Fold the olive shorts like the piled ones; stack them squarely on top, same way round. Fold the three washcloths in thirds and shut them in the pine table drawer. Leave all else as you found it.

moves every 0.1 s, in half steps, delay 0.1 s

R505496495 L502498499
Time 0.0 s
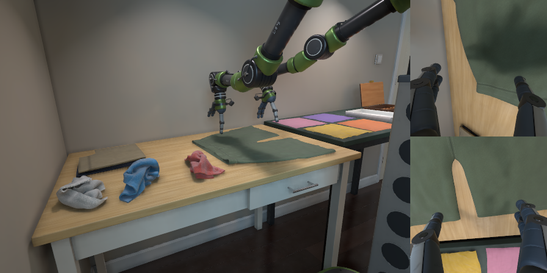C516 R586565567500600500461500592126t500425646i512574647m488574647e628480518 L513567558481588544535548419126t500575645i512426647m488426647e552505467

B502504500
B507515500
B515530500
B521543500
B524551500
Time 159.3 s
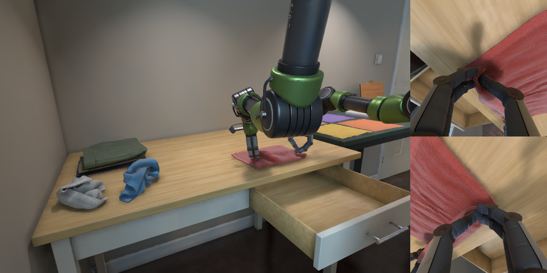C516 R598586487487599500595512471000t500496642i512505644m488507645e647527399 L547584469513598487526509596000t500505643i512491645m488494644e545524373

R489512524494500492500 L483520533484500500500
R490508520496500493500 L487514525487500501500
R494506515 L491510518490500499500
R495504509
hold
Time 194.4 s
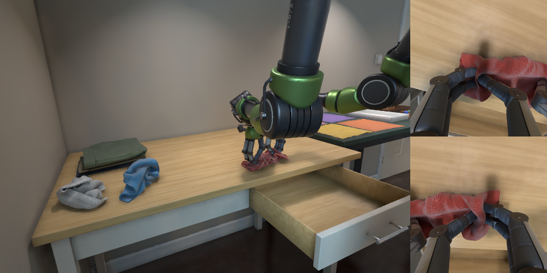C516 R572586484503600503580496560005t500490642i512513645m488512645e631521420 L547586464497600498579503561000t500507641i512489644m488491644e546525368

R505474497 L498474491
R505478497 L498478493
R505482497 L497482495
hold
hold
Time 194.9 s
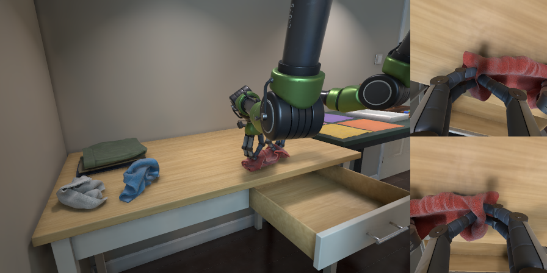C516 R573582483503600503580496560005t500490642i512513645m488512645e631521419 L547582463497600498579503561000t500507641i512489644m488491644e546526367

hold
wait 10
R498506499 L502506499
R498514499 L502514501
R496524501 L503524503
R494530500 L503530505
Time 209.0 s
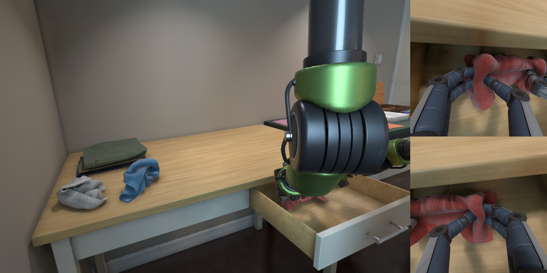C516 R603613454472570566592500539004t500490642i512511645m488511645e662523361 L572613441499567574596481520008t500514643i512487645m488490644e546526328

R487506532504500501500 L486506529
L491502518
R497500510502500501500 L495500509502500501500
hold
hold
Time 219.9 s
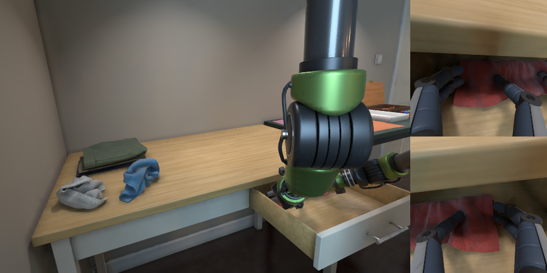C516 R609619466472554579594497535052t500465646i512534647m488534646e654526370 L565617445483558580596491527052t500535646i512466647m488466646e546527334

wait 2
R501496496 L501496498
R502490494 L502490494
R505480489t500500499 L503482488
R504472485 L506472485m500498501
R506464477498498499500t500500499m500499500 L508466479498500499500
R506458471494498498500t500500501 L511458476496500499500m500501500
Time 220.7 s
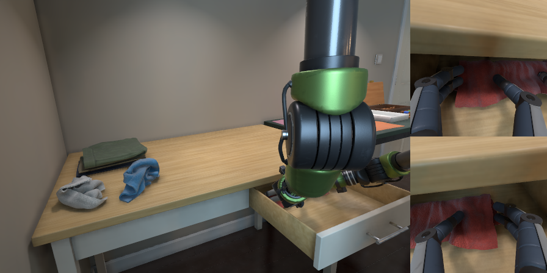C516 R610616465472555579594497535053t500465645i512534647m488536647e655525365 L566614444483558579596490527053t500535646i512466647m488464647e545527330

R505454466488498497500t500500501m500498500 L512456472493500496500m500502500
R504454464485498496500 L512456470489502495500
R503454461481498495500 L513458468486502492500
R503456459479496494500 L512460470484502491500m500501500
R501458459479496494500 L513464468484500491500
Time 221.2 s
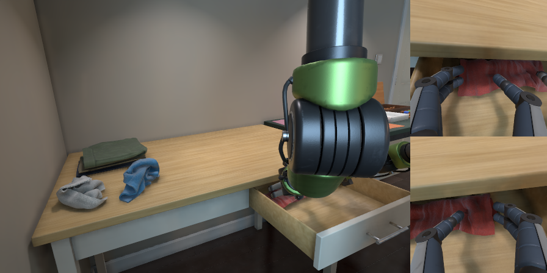C516 R611608458472562573593498537052t500465646i512534647m488534647e658521355 L568606438486564576596489527052t500535646i512466647m488465647e542524321

R499462458479496494500 L511468468483500493500
R499466460481498495500 L511472470487500494500
R498472464485498496500 L509476474489500495500
R498478470488498497500 L510482480491500495500
R500484479492498498500 L506486485493500496500
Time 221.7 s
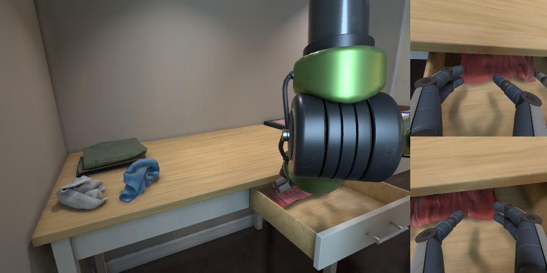C516 R610601450473572564592500539052t500465646i512534647m488534647e661518348 L570601432489571569595488528052t500535646i512466647m488466647e540522315

R499490487 L505492491
hold
R499496498498500499500
R500498500 L500498500
hold
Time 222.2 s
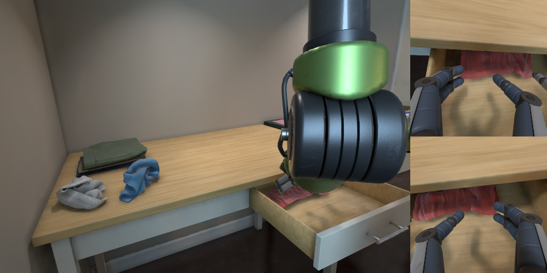C516 R610599448474574562592500539052t500465646i512534647m488534647e662517347 L571599431490573568595487528052t500535646i512466647m488466647e540522314

hold
R500488500t500504500i500496500m500496500 L498486499t500504500i500496500m500496500
R498474499t500506499i500495499m500496499 L496472499t500513500i500488500m500488500
R498452501t500503500i500497500m500497500 L490450499t500516500i500485500m500485500
R495434505t500507499i500495499m500495499 L480432497
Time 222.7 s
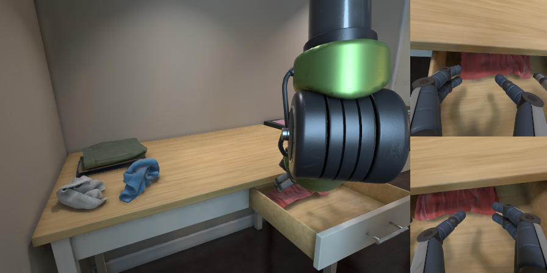C516 R610596448474574562592500539044t500469645i512530646m488531646e662517346 L571596431490573568595487528071t500545646i512457647m488457647e540521312

R491420510496502501500t500499500i500499500m500499500 L465416499496500501500
R489412516491504502500t500499500 L452408501494500500500
R488414521481510503500i500501500 L441414502491498502500
R487422523471516506500 L435424503491498502500i500499500
R485428525462520508500 L431434503491498502500
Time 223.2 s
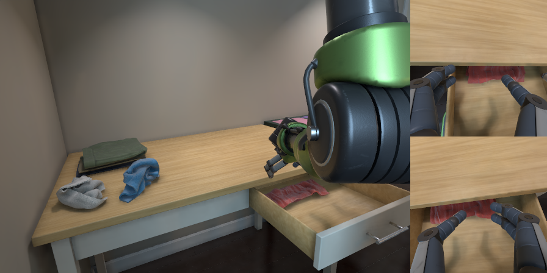C516 R608581451475579556593504535043t500469645i512529646m488530646e664516346 L562580431490575565595488529083t500551646i512451647m488451647e546519306

R484434527460520508500 L424440504491498502500
R484438529459520507500 L418444504
R483442531459522507500 L413446505493498502500
R483444533456522508500 L407450505491498502500
R482446534456522508500 L402454508491498502500
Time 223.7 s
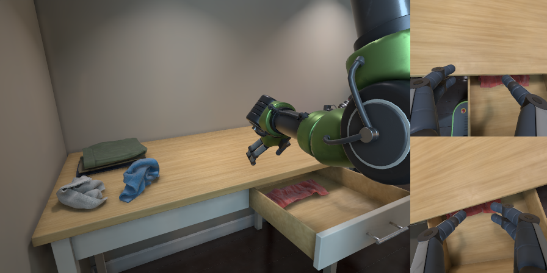C516 R605569456477590537597517519043t500469645i512529646m488530646e660522356 L546569432489579561595490530084t500551646i512450647m488451647e558520310

R482448536456522508500 L398456509491498502500
R482450536458522509500 L394462508492498500500
R479452538459522507500 L390464509492498500500
R479456540459520507500 L386466507491498502500
R476458541459520507500 L381470508491498502500
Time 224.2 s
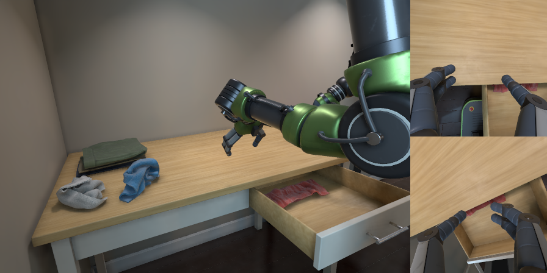C516 R601560462476596513597525499043t500469645i512530646m488530646e654527373 L526562433488582556595492531084t500551646i512450647m488451647e563524324

R476460541458520509500 L378472507491498502500
R476462543458522509500 L375476509491498502500
R476464543458522509500 L373480508491498502500
R476466543458522509500 L373484508491498502500
R476468543458522509500 L371486508491498502500
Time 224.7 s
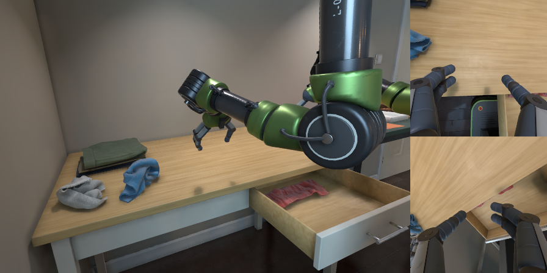C516 R596553470470595490594527478043t500469645i512530646m488530646e649528392 L502557435487585552594494533084t500551646i512450647m488451647e553528342

R476472543458522509500 L371490508491496502500
R475474545459520507500 L369492507491496502500
R475476545459520507500 L371496508491498502500
R475478545459520507500 L371498509491498502500
R473482544458522509500 L371502509491498502500
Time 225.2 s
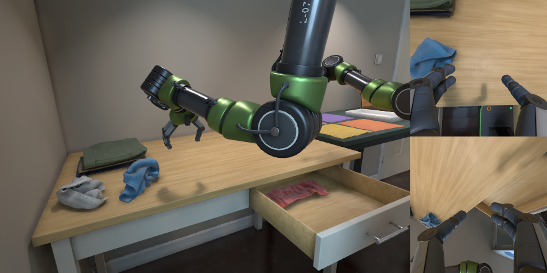C516 R591548479462587468588522458043t500469645i512530646m488530646e646526408 L477557437486587547594497534084t500551646i512450647m488451647e536527355

R473484544458522509500 L371504509491498502500
R474486542458522509500 L373508508493498502500
R474488542459522507500 L375512509493498502500
R474490541459522507500 L379516508491498502500
R474492541460522508500 L383518509491498502500
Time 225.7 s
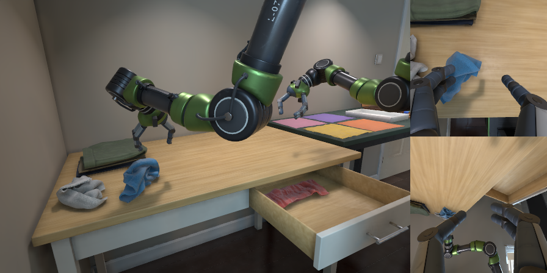C516 R585545487452573451579512440043t500469645i512530646m488530646e643523420 L452559439485590542594499535084t500551646i512450647m488451647e517520365

R476496535462520508500 L395518506491498502500
R479498531467516507500 L411516506
R485498523474514505500 L431514503495498503500
R489498518482510503500 L449510502
R495498509489506503500 L471506500498500501500
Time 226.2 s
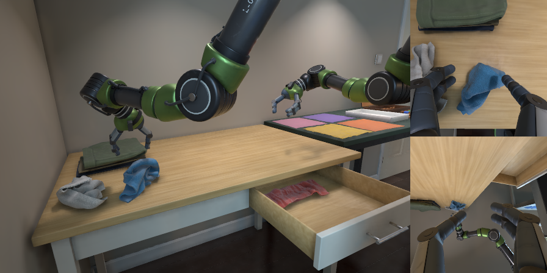C516 R581545493444559442572501431043t500469645i512530646m488530646e642519428 L434563441484591538593501536084t500551646i512450647m488451647e502512371

hold
R502498501498502501500
hold
hold
hold
hold
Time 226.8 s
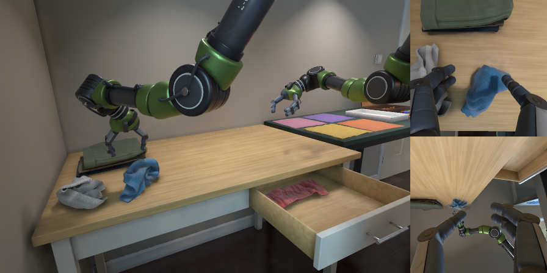C516 R580544494442557442571500429043t500469645i512530646m488530646e642519429 L432563441484591537593501536084t500551646i512450647m488451647e501511372

hold
R503500497
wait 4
R502498499 L503498503497498503500t500492500i500508500m500508500
L502498507494496507500t500489500i500511500m500512500
L501498513490496512500t500489500i500511500
L501498517485494517500t500488500i500512500m500512500
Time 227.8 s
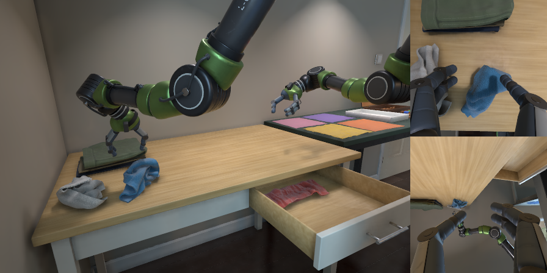C516 R580544493442557442571500429043t500469645i512530646m488530646e642519429 L432563441482592536593504537068t500544646i512458647m488458647e501511373

L500502523480492521500t500488500i500512500m500512500
L501504527476490527500t500488500i500512500m500512500
L500508531473488530500t500496499i500503499m500503499
L499510533472488532500t500487497i500510498m500510498
L499512533472488532500t500497499i500503499m500503499
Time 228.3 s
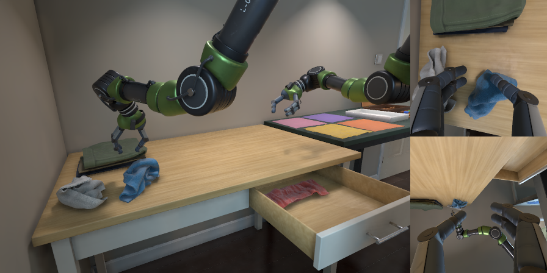C516 R580544493442557442571500429043t500469645i512530646m488530646e642519429 L431564446467592521589523540041t500530645i512471647m488472646e505512377

L498514531472488532500t500489497i500509498m500509498
L498516529473488530500t500502501i500500501m500499501
L498518529473488530500t500496500i500503500m500503500
L499520527472490532500t500505502i500498501m500497501
L501522525472490532500m500498501
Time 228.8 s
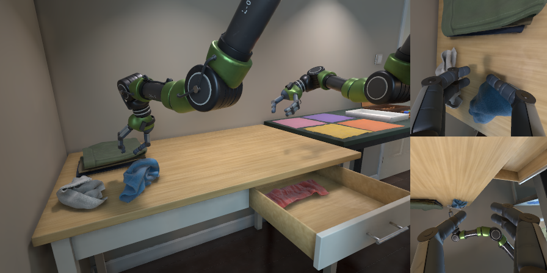C516 R580544493442557442571500429043t500469645i512530646m488530646e642519429 L430568451448585501578548540028t500522644i512477646m488477646e509510385

L502524521472490532500t500504501i500498501
L503526519472488532500
L502526515472488532500
L505528512475490530500
L505530505481494522500
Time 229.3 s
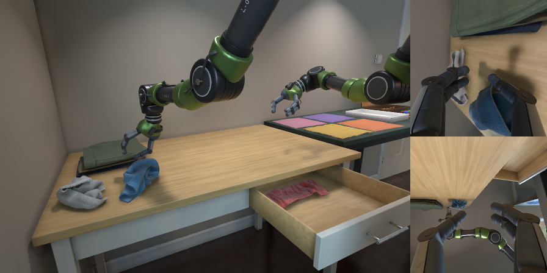C516 R580544493442557442571500429043t500469645i512530646m488530646e642519428 L430573455432571481563570534034t500526645i512475647m488475647e510505394

L507532498
L506528493496498505500
L507524490
hold
hold
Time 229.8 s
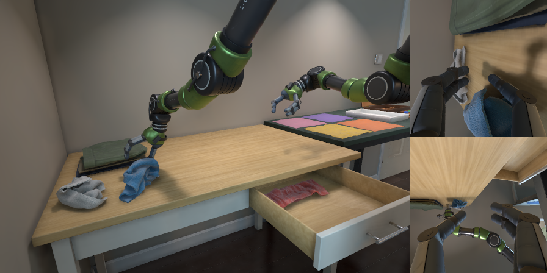C516 R580544493442557442571500429043t500469645i512530646m488530646e642519428 L430578455427564475556576531034t500526645i512475647m488475647e511504397

L503502497
hold
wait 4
L501496496
hold
hold
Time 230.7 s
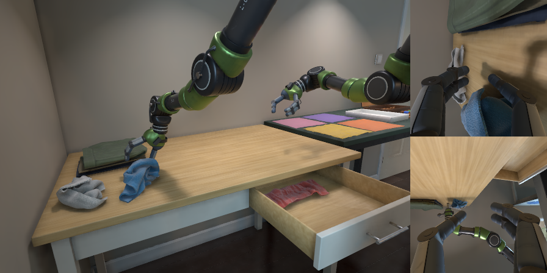C516 R580544493442557442571500429043t500469645i512530646m488530646e642519428 L430579455427564475556576531034t500526645i512475647m488475647e511504397

L501498496
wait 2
L505498491
L509498484
L511498474
L513498468
L514498464
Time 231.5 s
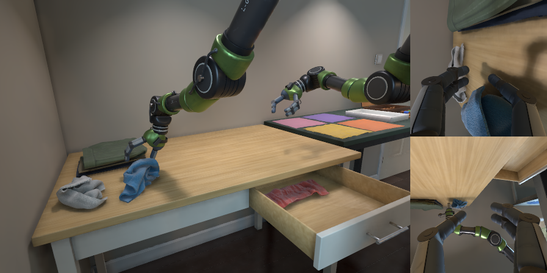C516 R580544493442557442571500429043t500469645i512530646m488530646e642519428 L431579453427564475557576531034t500526645i512475647m488475647e513507393

L514496466i500501500m500501500
L512494470t500496499i500503499m500503499
L511494476t500497500i500504500m500504500
L508492479t500496499i500504499m500504499
L507494481t500490497i500509498m500508498
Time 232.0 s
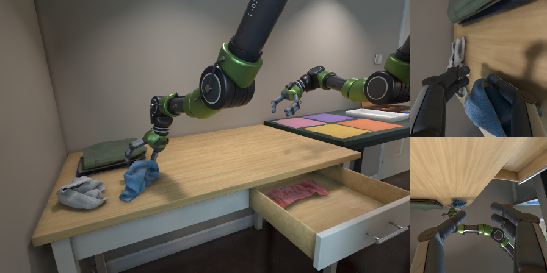C516 R580544493442557442571500429043t500469645i512530646m488530646e642519429 L434579447427564475557576531029t500523645i512478646m488478646e516512387

L504494485t500498500i500501500m500501500
L504496487t500494499i500505499m500505499
L505498489t500502502i500500501m500500501
Lt500498502i500503501m500503501
hold
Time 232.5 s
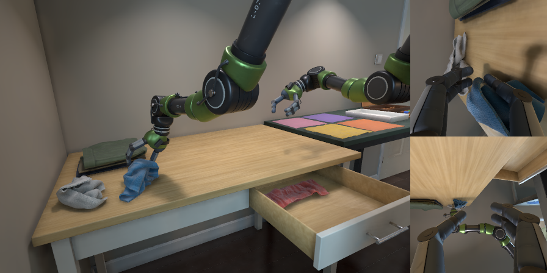C516 R580544493442557442571500429043t500469645i512530646m488530646e642519429 L434578444427564475557576531018t500518644i512483646m488483646e518514385

Lt500496501i500504501m500504501
Lt500492497i500506498m500506498
L501500498t500481491i500515494m500515494
Lt500474485i500521490m500521490
Lt500479488i500517492
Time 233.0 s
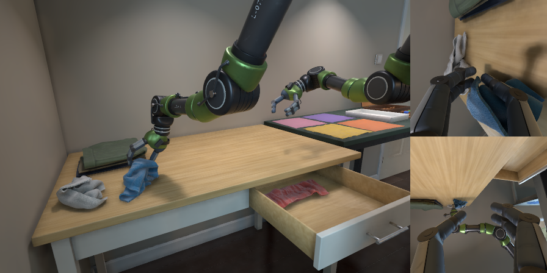C516 R580544493442557442571500429043t500469645i512530646m488530646e642519429 L434578444427564475556576531000t500506641i512493643m488491644e518514385

Lt500485491i500511495m500516493
Lt500486492i500509496
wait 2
Lt500488494i500507497m500514494
Lt500497499i500499500m500506498
Lt500508504i500490504m500497502
Lt500512505i500487504m500493502
Lt500513505m500493502
hold
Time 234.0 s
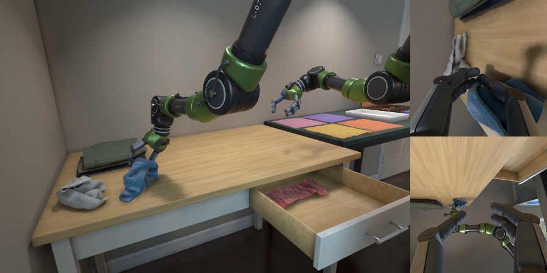C516 R580544493442557442571500429043t500469645i512530646m488530646e642519429 L434578444427564475556576531006t500512644i512489645m488488646e518514385

Lt500506501i500494501m500495501
Lt500503500
L502500501t500505500i500494501m500495500
L502502501i500496500m500496500
L501504502t500505500i500494500m500494500
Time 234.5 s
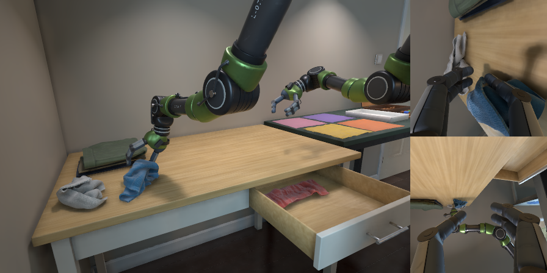C516 R580544493442557442571500429043t500469645i512530646m488530646e642519429 L434579444427564475556576531022t500521646i512481647m488481647e518514385

L503504503
L503504503t500506500i500494500m500494500
hold
L502502499
hold
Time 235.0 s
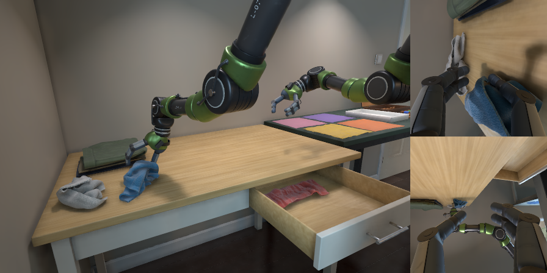C516 R580544493442557442571500429043t500469645i512530646m488530646e642519429 L435580445427564475556576531036t500528646i512474647m488474647e517513386

Li500499500
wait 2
L502502499
L507504498
L508506494
L510506488
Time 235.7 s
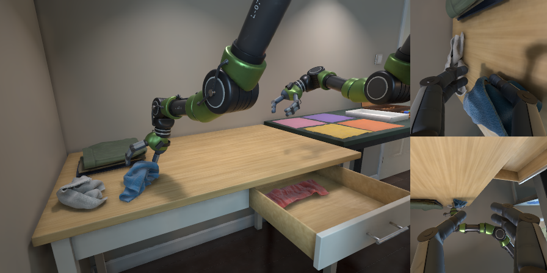C516 R580544493442557442571500429043t500469645i512530646m488530646e642519429 L435581445427564475556576531038t500528646i512473647m488473647e518513386

L509506482
L508506477
L507504475
L505502476
L501500482
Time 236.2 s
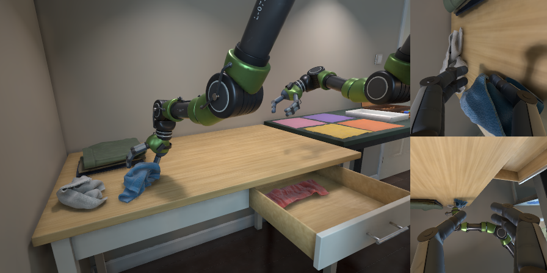C516 R580544493442557442571500429043t500469645i512530646m488530646e642519429 L436582441427564475556576531038t500528646i512473647m488473647e520516383

L500498485
hold
hold
hold
hold
L504498493510492503500
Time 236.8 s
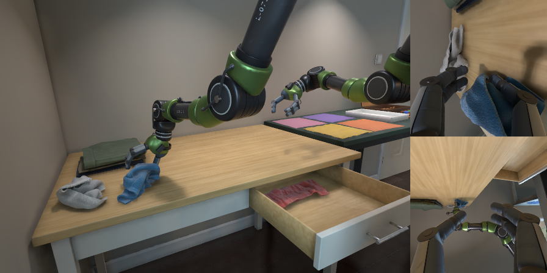C516 R580544493442557442571500429043t500469645i512530646m488530646e642519429 L436582440427564475556576531038t500528646i512473647m488473647e520516381

L505500489519482507500
L506502485528476510500
L506504485532472511500
L504502487532472511500
L502502492530474511500
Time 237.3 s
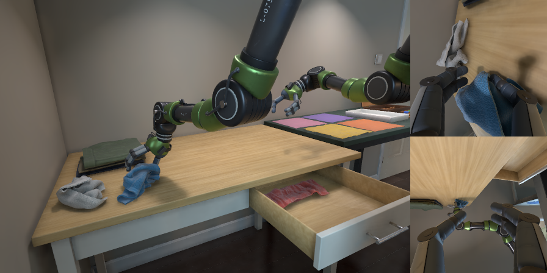C516 R580544493442557442571500429043t500469645i512530646m488530646e642519429 L437582438428564475547572551038t500528646i512473647m488473647e523519376

L501500496521482508500
Lt500500499
hold
Lt500497500i500503500m500503500
Lt500494499i500505499m500505499
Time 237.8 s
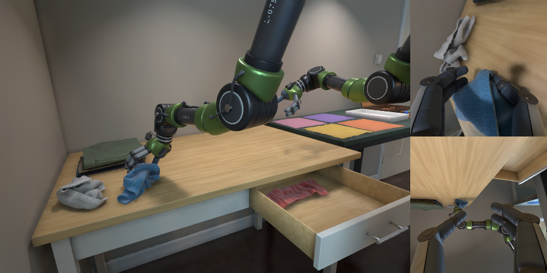C516 R580544493442557442571500429043t500469645i512530646m488530646e642519429 L437583437427564475540569561037t500528645i512473647m488474647e525520375

Lt500487497i500509498m500510498
Lt500483494i500513496m500513496
L502500499t500487496i500511497m500511497
Lt500493498
L503500497t500498501i500503500m500503500
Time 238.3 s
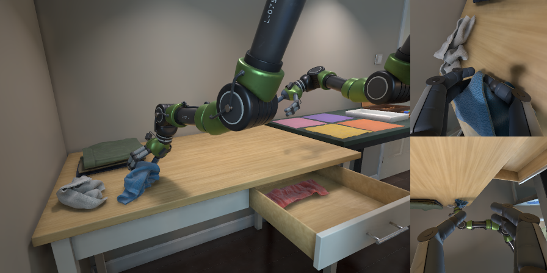C516 R580544493442557442571500429043t500469645i512530646m488530646e642519429 L437583437427564475540569561006t500510641i512487643m488487644e525521375

L503500497t500501502i500501501
L501500496t500500501i500501501m500502501
L501500496t500497500i500503500m500504500
L501502496t500494498i500505499m500506499
Lt500490496i500508498m500509497
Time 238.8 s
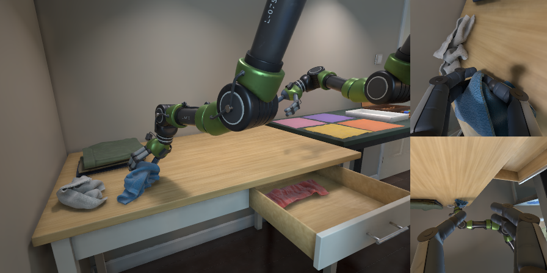C516 R580544493442557442571500429043t500469645i512530646m488530646e642519429 L437583437427564475540569561002t500509642i512490644m488490644e525521374

L503502497t500488495i500510497m500510496
Lt500484492i500513495m500513494
Lt500484491i500513494m500514494
Lt500483491i500514494m500515494
hold
hold
L501498498t500482490i500515493m500515493
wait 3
L502490501
L504482501
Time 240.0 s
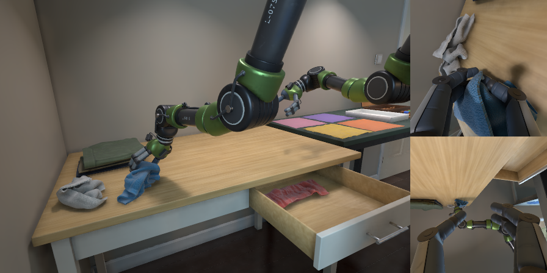C516 R580544493442557442571500429043t500469645i512530646m488530646e642519429 L438583437427564475540569560000t500507642i512492644m488492644e525521374

L505470504
L505458504502500501500
L509444507504504499500
L510432507507506498500
L516420509512512495500
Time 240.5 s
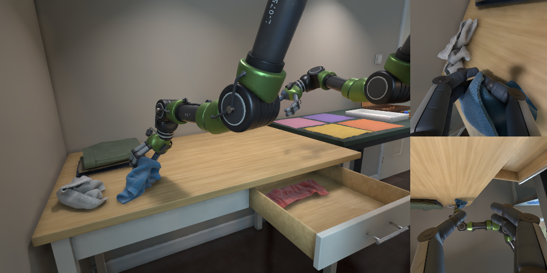C516 R580544493442557442571500429043t500469645i512530646m488530646e642519429 L438577438427564476540568561000t500506641i512492644m488493644e527521373

L518410509516516494500
L524402511521520493500m500515493
L528402512521522493500
L532400513522524494500
L534402512523524492500
